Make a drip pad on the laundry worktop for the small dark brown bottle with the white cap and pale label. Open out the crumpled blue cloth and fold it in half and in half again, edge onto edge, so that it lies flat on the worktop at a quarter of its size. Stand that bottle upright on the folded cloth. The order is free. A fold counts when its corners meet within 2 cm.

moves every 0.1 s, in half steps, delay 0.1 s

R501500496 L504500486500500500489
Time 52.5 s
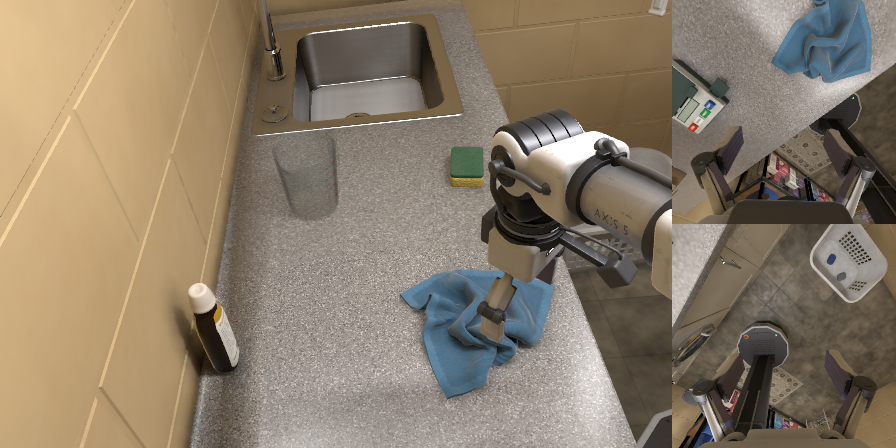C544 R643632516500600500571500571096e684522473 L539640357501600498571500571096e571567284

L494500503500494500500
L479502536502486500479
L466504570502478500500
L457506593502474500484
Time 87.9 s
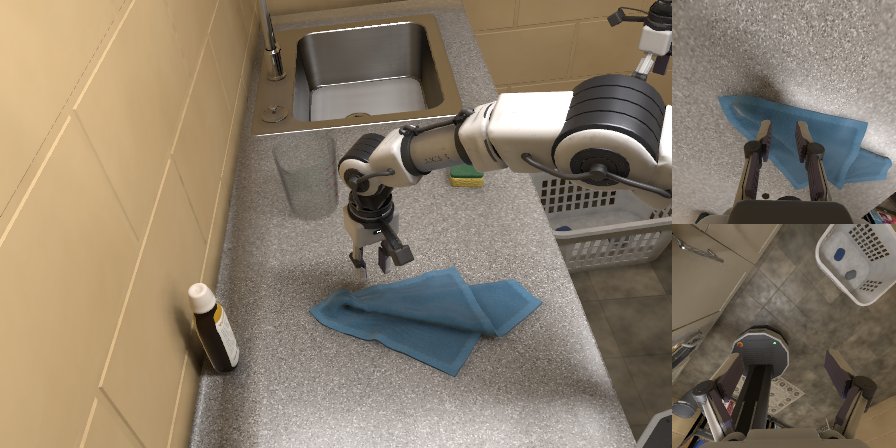C544 R643675516500600499571501571096e684564473 L498681413496600503595503531030e563594371

L565508511497602495500
L565508511500604500500
L565506511500604500504
L565506511500602500500
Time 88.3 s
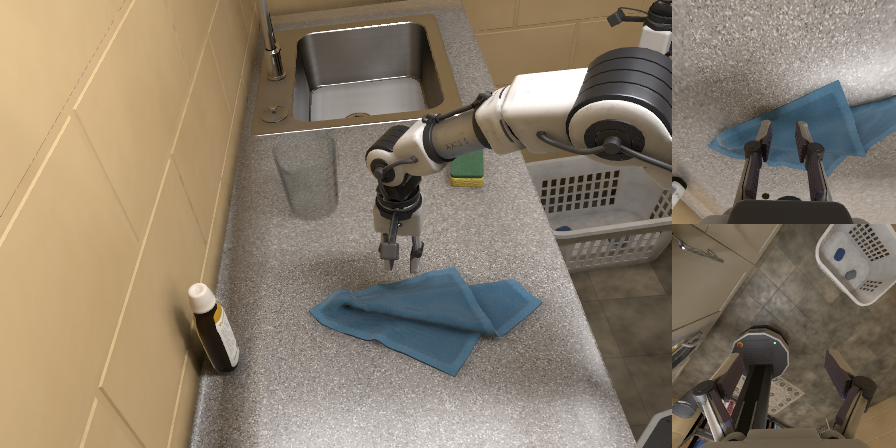C544 R643675516500600499571501571096e684564473 L511682416500600500594500465030e567588373

L563506513500602498500
L561506512500598498500
L555506510500588498500
L536504505500558500500
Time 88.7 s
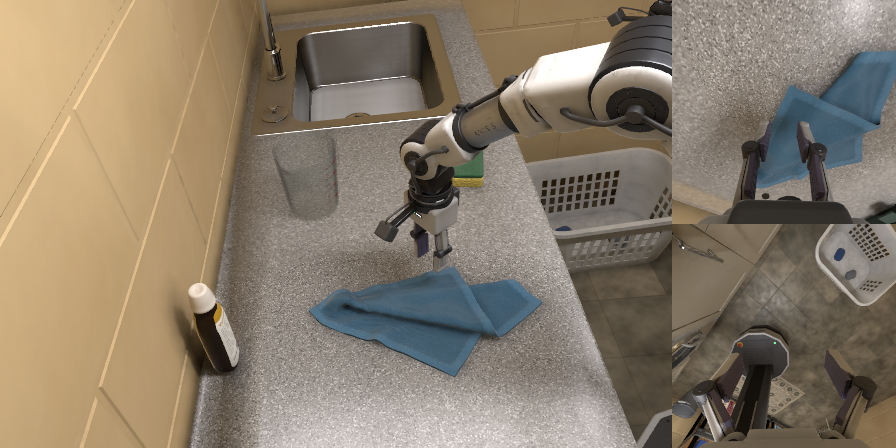C544 R643675516500600499571501571096e684564473 L523683420500600500552500414034e572582375

L516504498
L503502496
hold
hold
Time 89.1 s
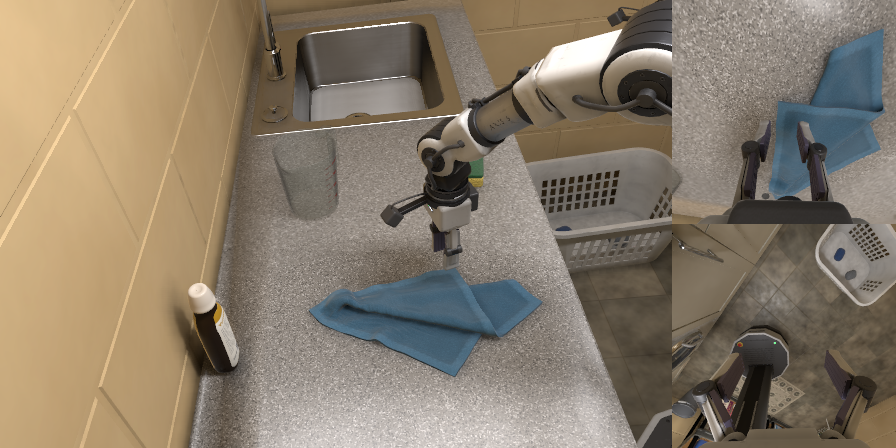C544 R643675516500600499571501571096e684564473 L527684421500600500528500404034e574580377

hold
L501500494
L501500492
hold
hold
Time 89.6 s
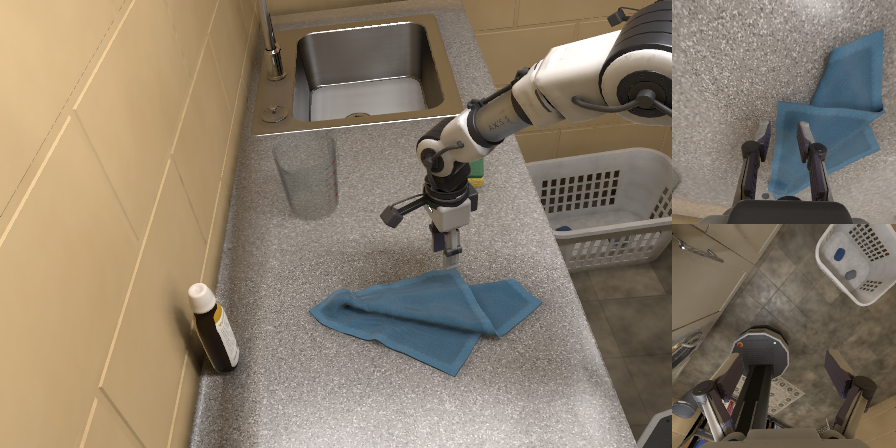C544 R643675516500600499571501571096e684564473 L527684420500600500528500404034e574580376

hold
L504526499500506500500
L508548503500512500500
L510556503500512500500
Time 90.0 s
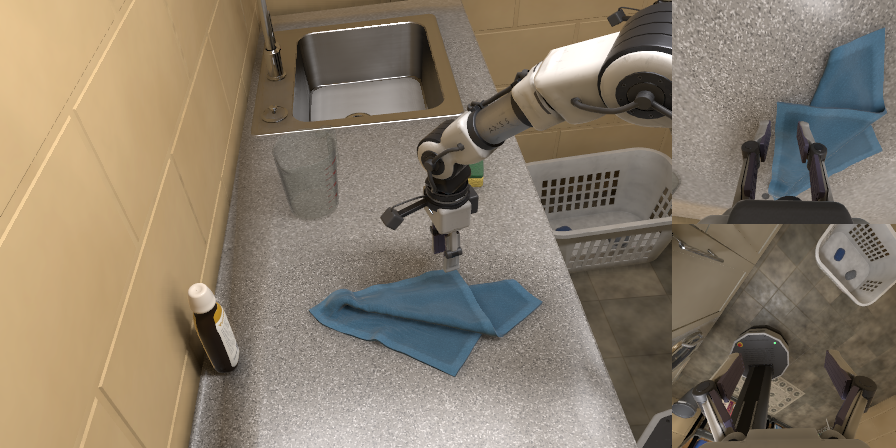C544 R643675516500600499571501571096e684564473 L528686421500600500526500404034e574580377

L506546501500508500500
L503534496
L501526496
L501516494
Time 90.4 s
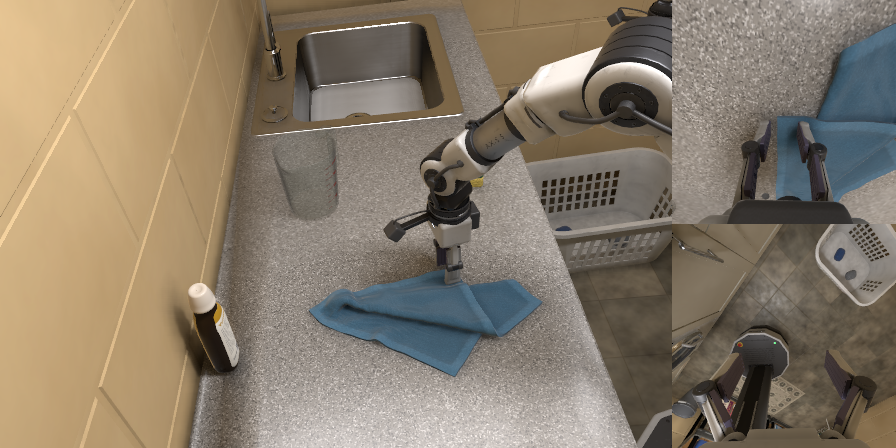C544 R643675516500600499571501571096e684564473 L529694422500600500521500402034e572585380

L503510492502500500483
L502510488
L502508484500500500471
L503510480
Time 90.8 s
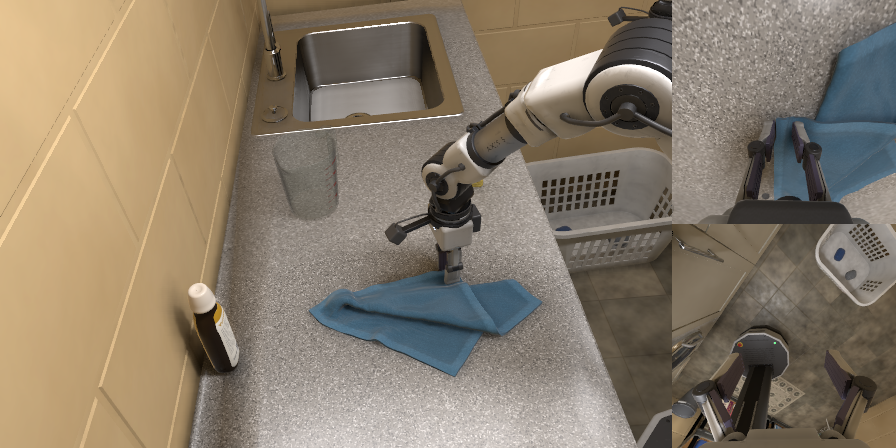C544 R643675516500600499571501571096e684564473 L529695420500600500521500402013e572585380

L505508480
L504508482
L502500486502498498500
L499470494504484501500
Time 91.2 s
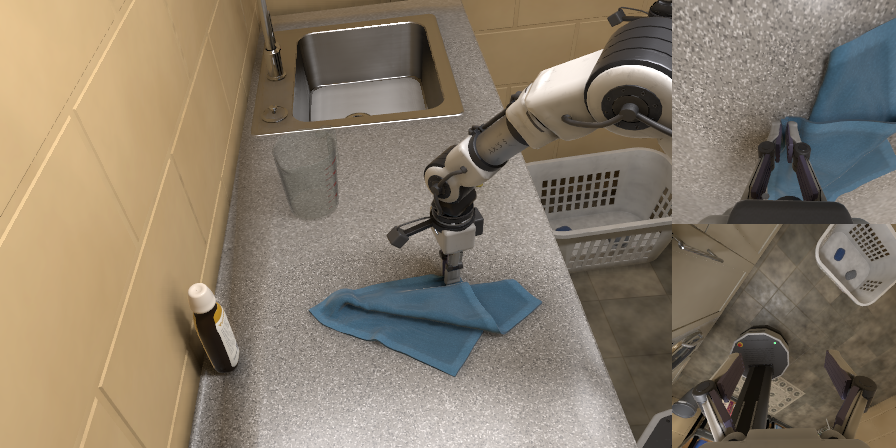C544 R643675516500600499571501571096e684564473 L530695419499600500521500402005e572584378

L493436507507468505500
L480422540509454507500
L466434574511448508500
L452466600513446508500
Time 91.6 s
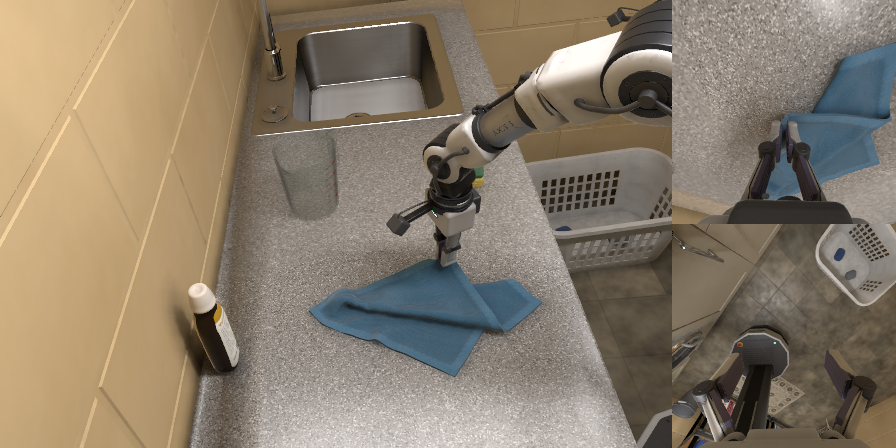C544 R643674516500600499571501571096e684564473 L527684423496600504542505409005e575579376

L441492609513446510500
L437516607515446510500
L436526600515448510500
L446530584513456508500
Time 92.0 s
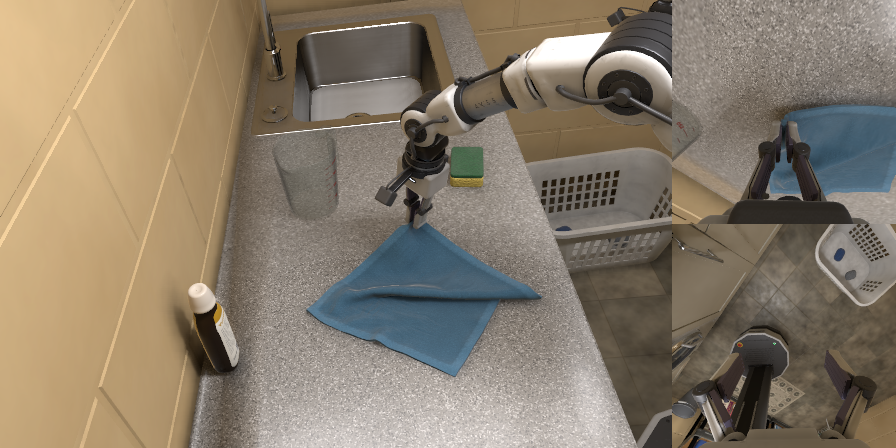C544 R643675517500600499571501571096e684564473 L516682444489599508570514430005e576588389

L459524565511464508500
L477516535507478505500
hold
L501502496
